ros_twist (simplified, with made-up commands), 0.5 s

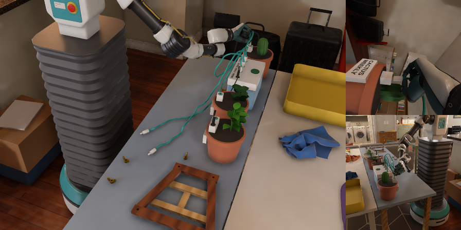R 446 -661 989, 23 -91 -34, 96 15 24, 0, tips 14 40 103, 19 54 109, 6 45 63, -10 43 56, -22 42 51. Base. Camera -1251 -876 1844, 73 27 -63, 37 -93 2

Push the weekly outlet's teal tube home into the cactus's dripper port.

twist: {linear: {x: 0.000, y: -0.006, z: 0.004}, angular: {x: 0.00, y: 0.00, z: -0.01}}
gripper: {position: 0.013}
thumb: {thumb_x: -0.005, thumb_y: -0.056, thumb_z: 0.026}
index: {index_x: -0.010, index_y: 0.064, index_z: 0.024}
middle: {middle_x: 0.000, middle_y: -0.003, middle_z: 0.022}
ring: {ring_x: 0.001, ring_y: -0.005, ring_z: 0.019}
little: {little_x: 0.001, little_y: -0.007, little_z: 0.017}
cmd_vel: {linear: {x: 0.000, y: 0.000}, angular: {z: 0.000}}
